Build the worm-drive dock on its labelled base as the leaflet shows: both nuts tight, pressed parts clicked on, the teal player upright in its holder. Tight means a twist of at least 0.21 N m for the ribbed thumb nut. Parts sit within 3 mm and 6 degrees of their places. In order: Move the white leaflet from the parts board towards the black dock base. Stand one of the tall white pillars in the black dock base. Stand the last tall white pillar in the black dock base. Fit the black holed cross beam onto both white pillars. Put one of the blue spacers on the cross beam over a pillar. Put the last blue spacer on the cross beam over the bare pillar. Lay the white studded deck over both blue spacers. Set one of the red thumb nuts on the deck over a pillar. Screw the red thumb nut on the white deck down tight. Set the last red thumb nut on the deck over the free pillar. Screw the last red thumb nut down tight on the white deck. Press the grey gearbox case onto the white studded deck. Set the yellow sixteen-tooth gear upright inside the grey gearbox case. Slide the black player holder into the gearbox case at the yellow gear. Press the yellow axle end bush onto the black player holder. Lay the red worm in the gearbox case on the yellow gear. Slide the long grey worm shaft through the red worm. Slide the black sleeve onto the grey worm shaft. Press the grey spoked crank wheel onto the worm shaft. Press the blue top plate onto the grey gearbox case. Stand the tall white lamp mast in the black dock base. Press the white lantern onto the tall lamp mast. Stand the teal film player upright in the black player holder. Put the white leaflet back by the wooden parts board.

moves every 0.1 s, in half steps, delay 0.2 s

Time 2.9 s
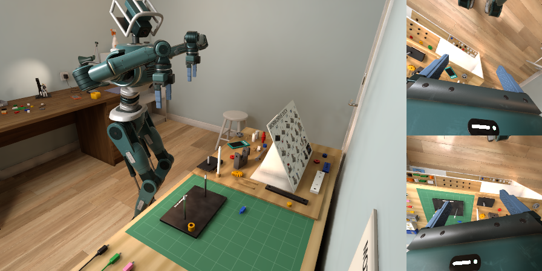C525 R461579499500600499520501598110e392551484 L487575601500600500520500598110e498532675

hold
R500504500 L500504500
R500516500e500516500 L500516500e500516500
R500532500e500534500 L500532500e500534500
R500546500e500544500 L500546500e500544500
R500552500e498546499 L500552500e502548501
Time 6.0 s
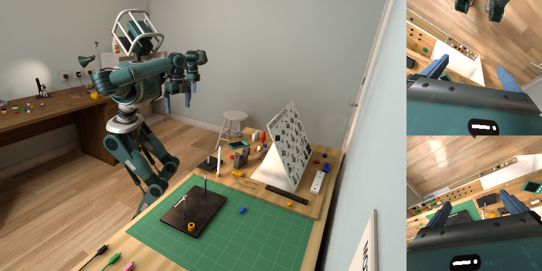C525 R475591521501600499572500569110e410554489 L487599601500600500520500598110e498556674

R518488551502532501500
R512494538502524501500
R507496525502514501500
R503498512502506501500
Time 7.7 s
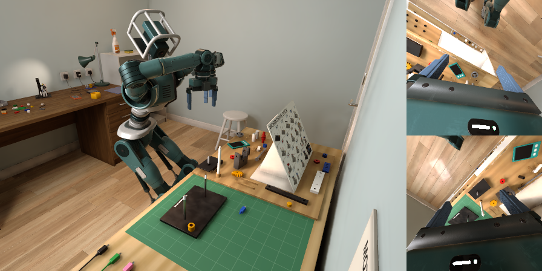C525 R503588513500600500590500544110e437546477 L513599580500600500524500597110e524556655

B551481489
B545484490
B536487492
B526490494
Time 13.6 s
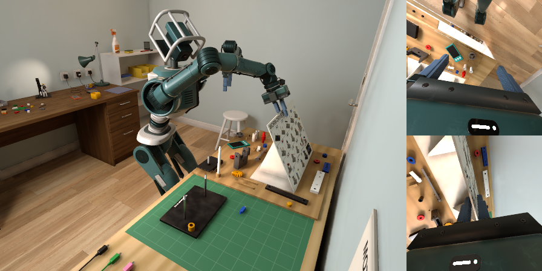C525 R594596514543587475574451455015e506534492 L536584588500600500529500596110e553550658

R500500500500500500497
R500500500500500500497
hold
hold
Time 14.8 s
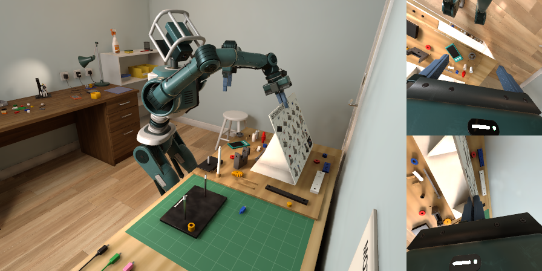C525 R594584514542587475575451455003e504532493 L536584588500600500529500596110e553550658

hold
hold
B499498500
B498493500
R500498500 B496488500
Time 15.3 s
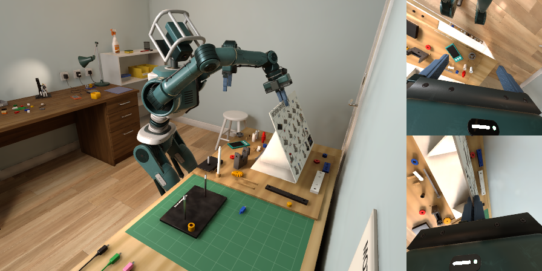C525 R594583514542587475575451455003e504532492 L536584588500600500529500596110e552550658

B495484500
B494480500
B494476500
B493472500
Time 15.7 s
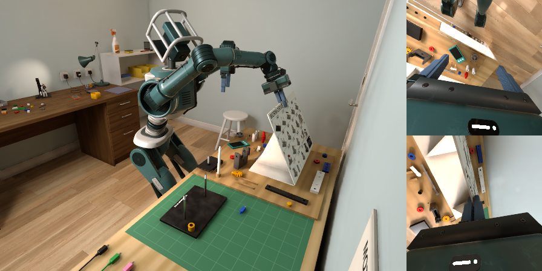C525 R591583509542587475575451455003e502532489 L533584583500600500529500596110e550550654

B492469500
B491467500
B490465499
B490464499
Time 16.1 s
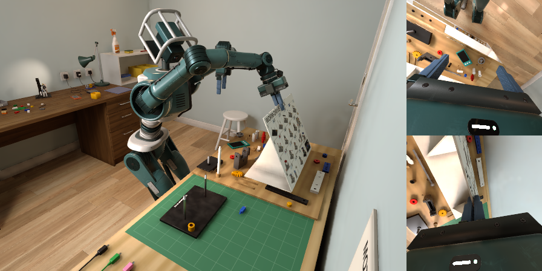C525 R583583496542587475575451455003e493532475 L525584570500600500529500596110e541550640

B490464500
B490464500
B490464500
B490466500
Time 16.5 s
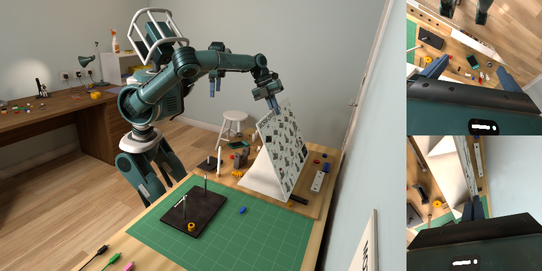C525 R575583483542587475575451455003e486532464 L517584558500600500529500596110e535550629

B491468500
B492470500
B493473500
B493477500
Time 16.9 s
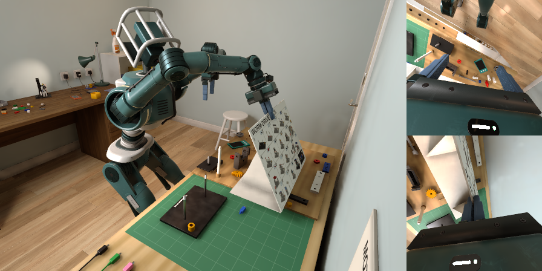C525 R566583469542587475575451455003e476532448 L507584543500600500529500596110e524550613

B494481500
B496485500
B497489499
B498493499
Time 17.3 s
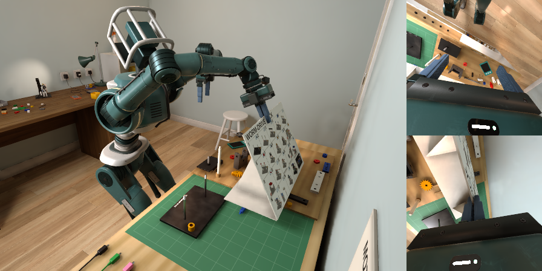C525 R561583462542587475575451455003e471532442 L503584536500600500529500596110e520550607

hold
hold
hold
hold
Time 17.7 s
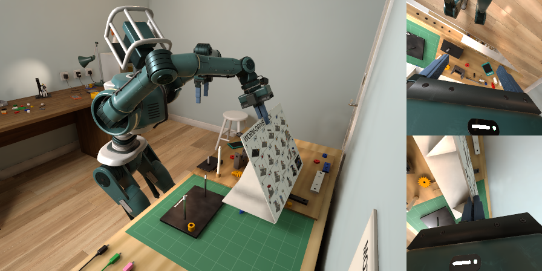C525 R559583459542587475575451455003e469532439 L501584534500600500529500596110e518550604

hold
hold
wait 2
R496500479
R494500454
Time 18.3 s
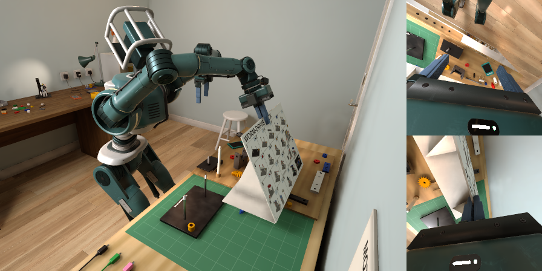C525 R560583460542587475575451455003e469532439 L501584534500600500529500596110e518550604

R490500431
R489500419
R488500415
R488502415500502500500
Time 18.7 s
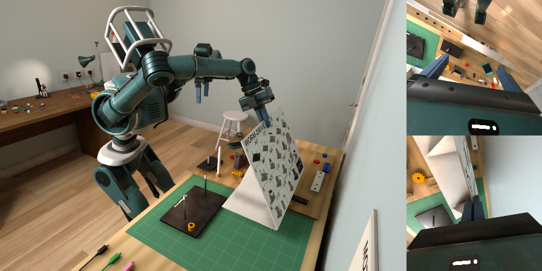C525 R558584451542587475575451455003e466533433 L501584534500600500529500596110e518550604

R490502415e478524454
R488500415498502499500e480526455
R488500415e477520462
R488500415
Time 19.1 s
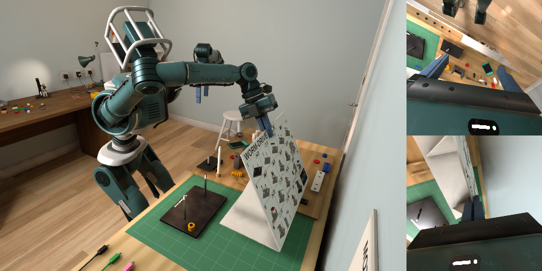C525 R556584432542587475574451454003e461537423 L501584534500600500529500596110e518550604

R488500415
R488500415
R491500414
R490500415
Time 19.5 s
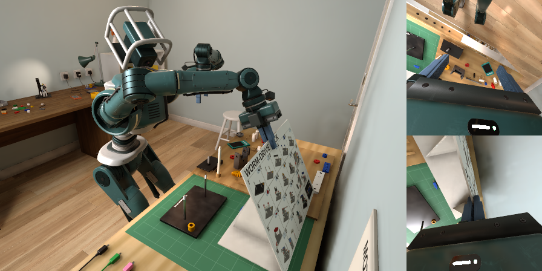C525 R553585410542587475574451454003e455542413 L501584534500600500529500596110e518550604

R488500415
R489502417498502499500
R490510431
R493520449
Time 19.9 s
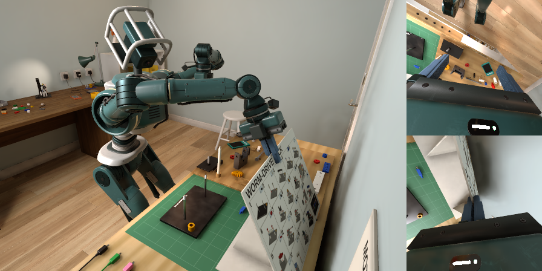C525 R551585391542587474574451454003e453547409 L501584534500600500529500596110e518550604

R496530472e497510492
R498536490
R500534500
R499532502e499524487
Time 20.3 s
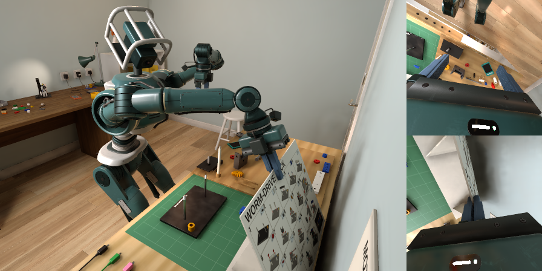C525 R550591381542587474574451454003e452550407 L501584534500600500529500596110e518550604

R500524500
R500516500
R499508502
hold
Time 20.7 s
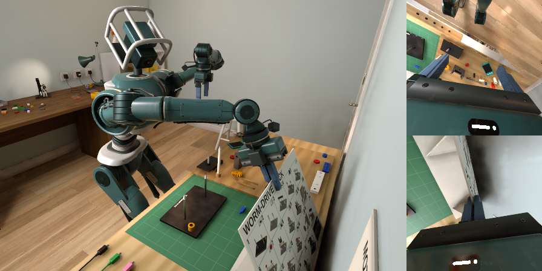C525 R550597381542587474574451454003e452553405 L501584534500600500529500596110e518550604

hold
R500506500500500504540
R500506500500500504540
R500502500499500502540
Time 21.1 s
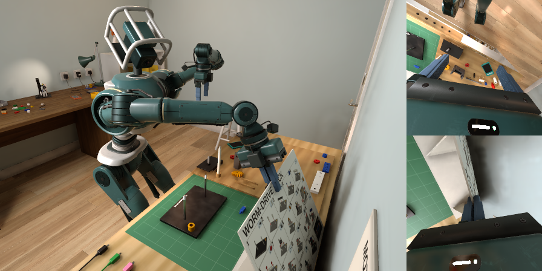C525 R550598381543587474573450454004e452554405 L501584534500600500529500596110e518550604

R500498500500500500533
hold
hold
hold
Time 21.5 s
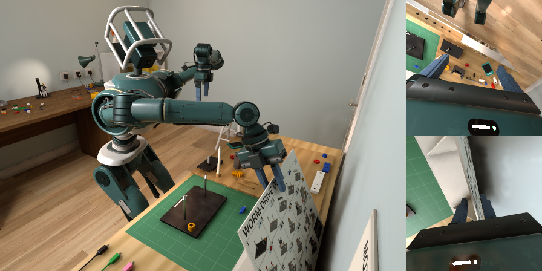C525 R550598381541587474574451454035e452554405 L501584534500600500529500596110e518550604

hold
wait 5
R495486502504500506500 L515512511497488503460
R490472504509500515500 L534524521492476508460
R487462510511500520500 L556538537490462513460
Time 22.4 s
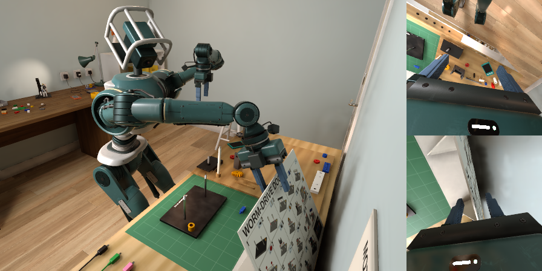C525 R550598381541587474574451454050e452554405 L501584534500600500529500596110e518550604

R487460510513500521500 L570548545487450516460
R488462508512500518500 L577552548486444518460
R489472506509500515500 L580552547486444518462
R494486504505500509500 L582554548485444515500
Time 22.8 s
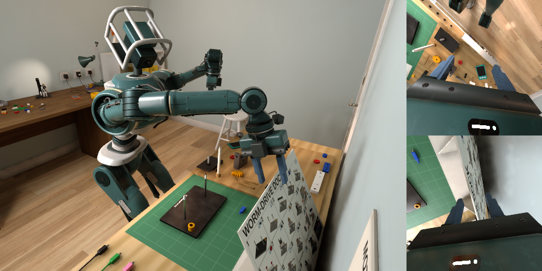C525 R547590383528594483580467450050e461551412 L515593542491599489496510599078e514564621

L582554548485444515500e463538552
R500498500 L582552548487444516500e464526543
L582552548487442516500
L582552548484442517500
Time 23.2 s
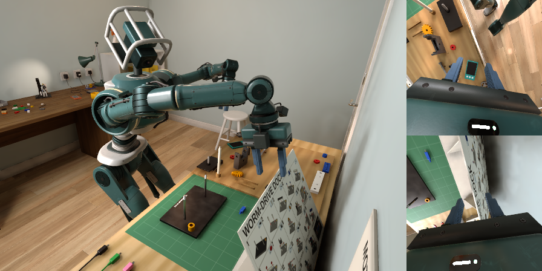C525 R546587384523596486582473449050e463551414 L533605553486595473453518586044e506572633

L584552549484444517500
L586552549487444516500
L586552547487444516500
L586552547485444515500
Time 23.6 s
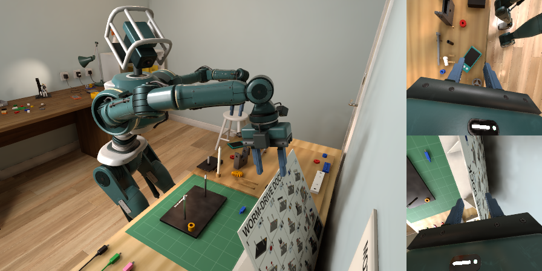C525 R546587384523596486582473449050e463551414 L549616562488590458422517560044e503577637

L586552547484444517500
L584550547487444516500
L581546545487448514500
L563536535489458511500
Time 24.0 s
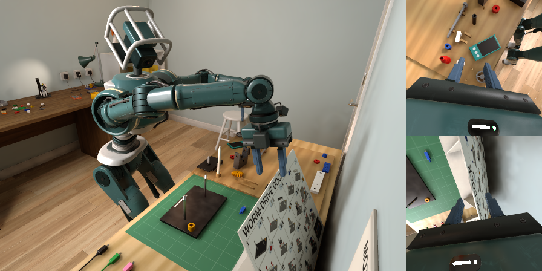C525 R546587384523596486582473449050e463551414 L568627574497583445402510520044e503581637

L543524522492472508500
L522510509497486503500
hold
L501500498500500500500
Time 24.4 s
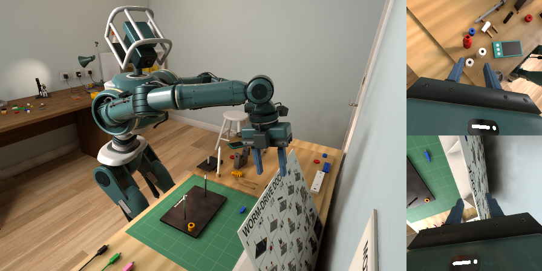C525 R546587384523596486582473449050e463551414 L583636582508579439401500486044e506585634

hold
hold
hold
hold
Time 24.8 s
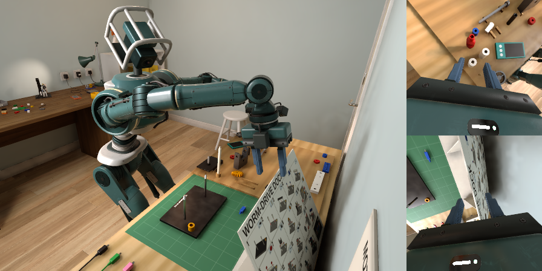C525 R546587384523596486582473449050e463551414 L583636582509579439401500486044e506585634

hold
L501516492
L504532484
L504540484
L503538488
L502534490e508506491
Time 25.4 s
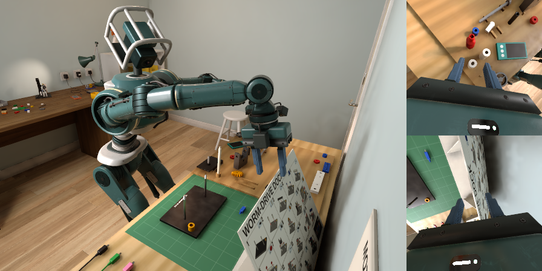C525 R546587384523596486582473449050e463551414 L583640580509579439401500486044e507586632

L501530492e505504493
L500516496
L501504498
hold
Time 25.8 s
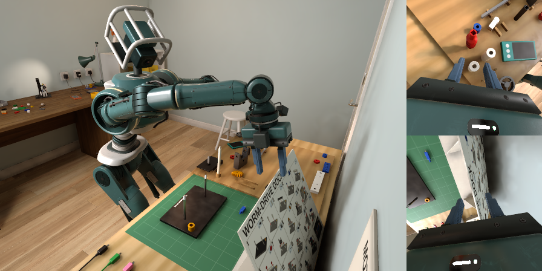C525 R546587384523596486582473449050e463551414 L584647578509579439401500486044e509588631

L500500500500500500460
L500502500500500500460
L500500500500500500460
L500500500500500500466
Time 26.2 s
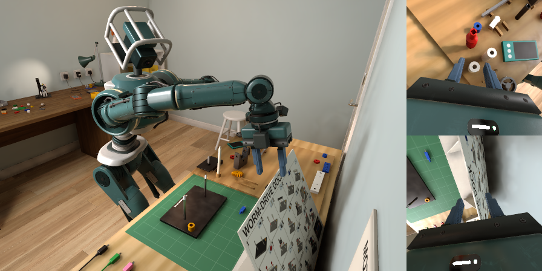C525 R546587384523596486582473449050e463551414 L584648578509579439401500486043e509588630

hold
hold
hold
hold
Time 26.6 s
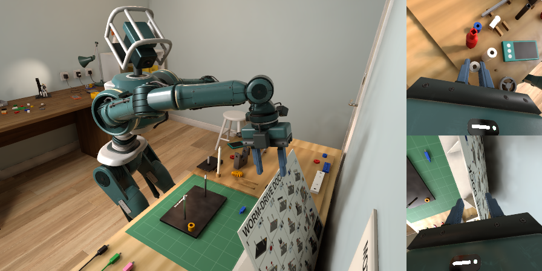C525 R546587384523596486582473449050e463551414 L584648578509579439401500486020e509588630

L500482500
L500462500
L502446494
L503436484
L502426464
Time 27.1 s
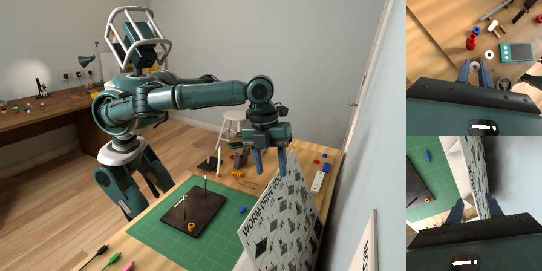C525 R546587384523596486582473449050e463551414 L584643578509579439401500486020e508587631

L496418444
L485422428
L476432418
L470442411e510472487
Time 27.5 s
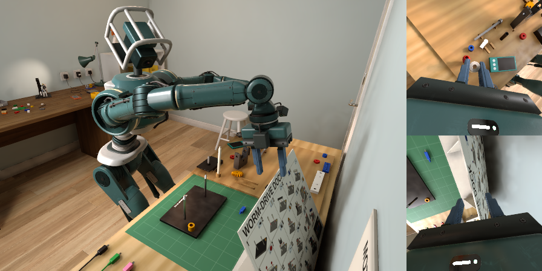C525 R546587384523596486582473449050e463551414 L583624566509579439401500486020e510581630

L465448409
L459454407
L457460406
L456466405
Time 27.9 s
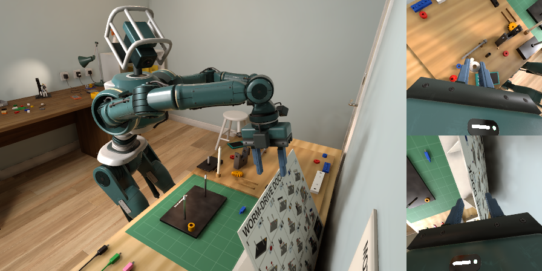C525 R546587384523596486582473449050e463551414 L575612546509579439401500486020e512576626

L451468405
L449472405e519474467
L448476406500498500500
L448480406
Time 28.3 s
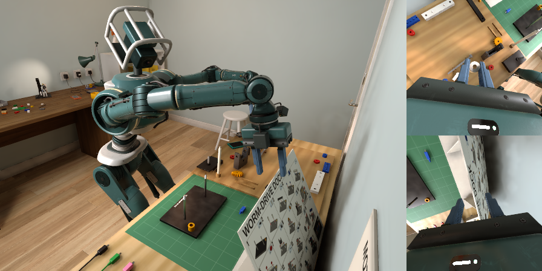C525 R546587384523596486582473449050e463551414 L565605525509579439401500486020e517571619

L447482406
L444486407
L442488406e519472441
L442492406e516468431
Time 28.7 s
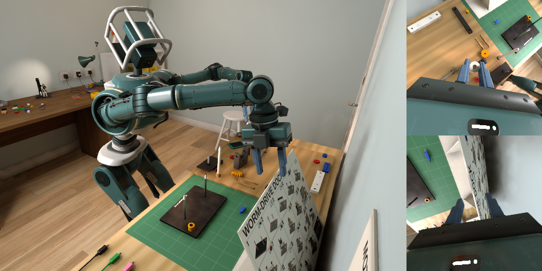C525 R546587384523596486582473449050e463551414 L554601507509579440401500485020e521567610

L439496407
L439500409
L438500411
L435504412
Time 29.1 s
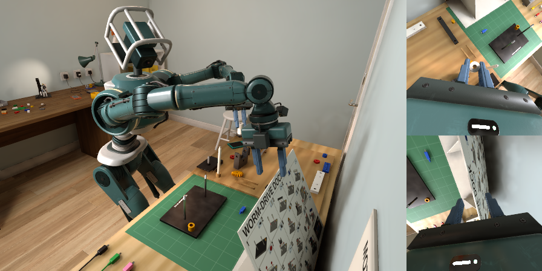C525 R546587384523596486582473449050e463551414 L539600483509579439401500485020e525559591

L435510412
L435514414498498499500
L431518416e485482411
L429526422e481486412
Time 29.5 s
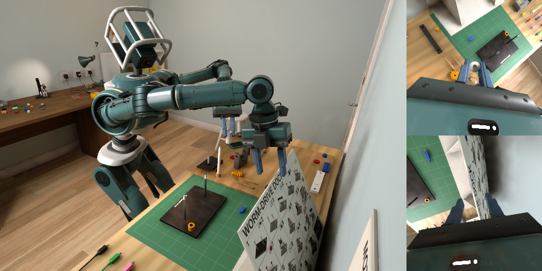C525 R546587384523596486582473449050e463551414 L527602466510579439401500485020e525557576

L429536426
L435548444
L446556464
L468550484
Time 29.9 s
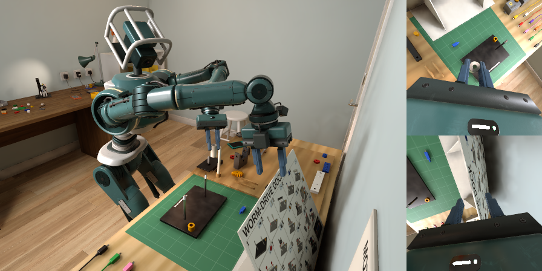C525 R546587384523596486582473449050e463551414 L509610448510579439401500484020e520555553

L488540497
L497522501
L500508500
hold
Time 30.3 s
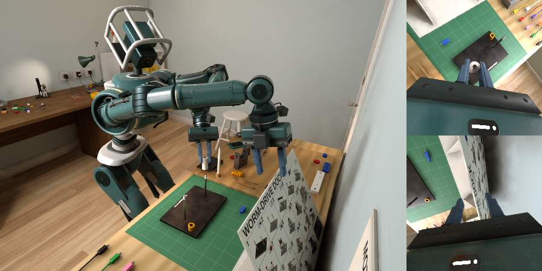C525 R546587384523596486582473449050e463551414 L505618446510578439401500484020e520558549

hold
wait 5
L504500486
L505502474499498502500
L504510476
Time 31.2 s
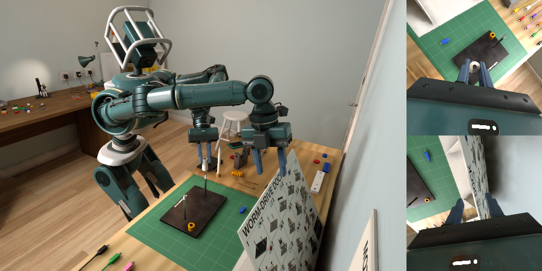C525 R546587384523596486582473449050e463551414 L505619445510578439401500484020e520559548

L502516486498500499500
L502516494
L501514498
L500508500
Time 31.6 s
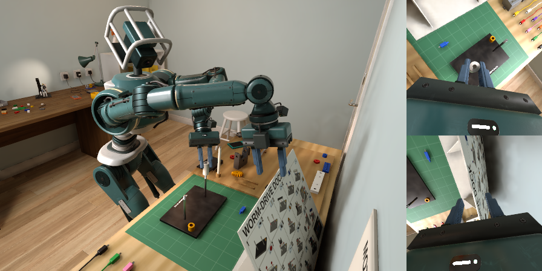C525 R546587384523596486582473449050e463551414 L506621441510578438401500483020e519561545

hold
hold
hold
L500510500
L500518500
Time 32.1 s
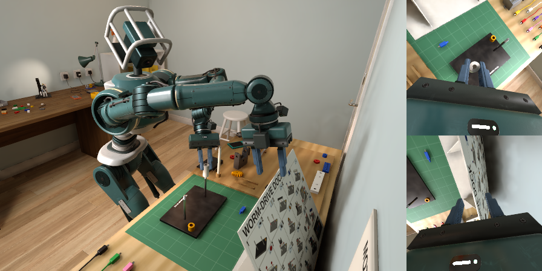C525 R546587384523596486582473449050e463551414 L506623441510578438401500483020e519562545

L500520500
L500514500
hold
hold
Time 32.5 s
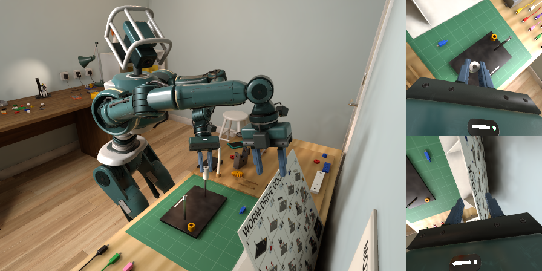C525 R546587384523596486582473449050e463551414 L506626441510578438401500483020e519564545

hold
L500516500
L500532500e499510493
L500542500
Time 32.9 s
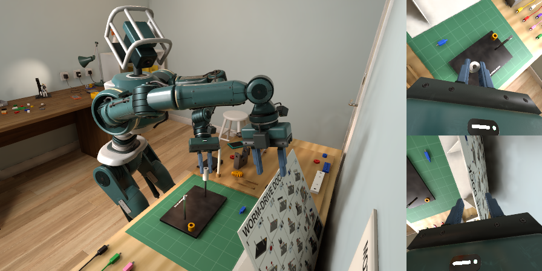C525 R546587384523596486582473449050e463551414 L506626441510578438401500483020e519564544

L500546500
L500548500
L500546500
L500544500
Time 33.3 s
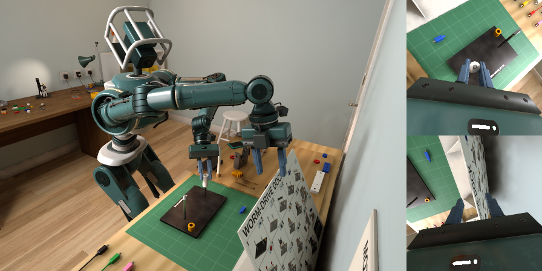C525 R546587384523596486582473449050e463551414 L506636441510578438401500483020e519570542

L500540500
L500530500
L500518500
L500508500
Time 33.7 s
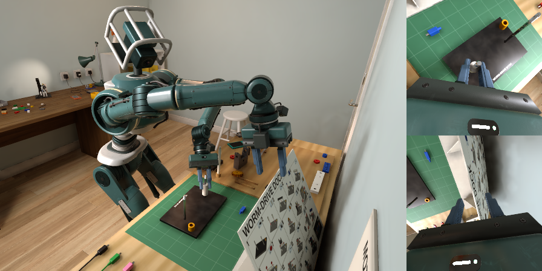C525 R546587384523596486582473449050e463551414 L506645440510578438401500483020e519574541

hold
hold
hold
L500500500500500500516
hold
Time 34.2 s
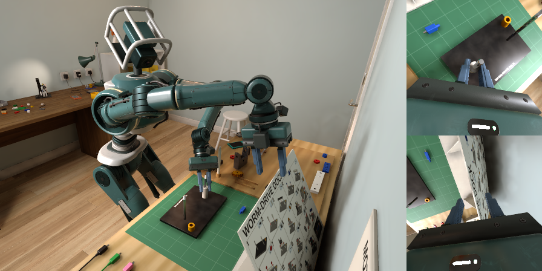C525 R546587384523596486582473449050e463551414 L506647440510578438401500483020e519576541

hold
hold
L500496500
L498484504e500480504
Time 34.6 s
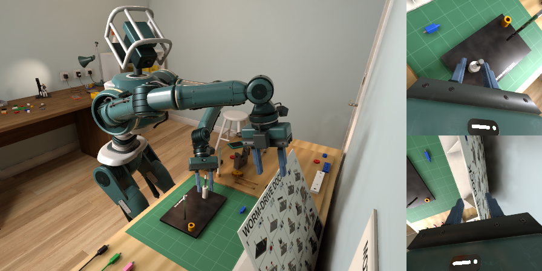C525 R546587384523596486582473449050e463551414 L506647440511578438401500483036e519576541

L499470508
L499456513
L497450516
L498456514
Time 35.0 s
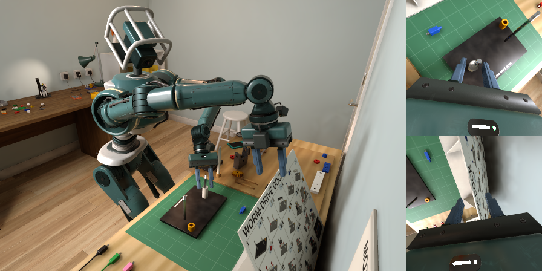C525 R546587384523596486582473449050e463551414 L506642442511578438401500483036e520573542

L499468508
L498482504
hold
hold
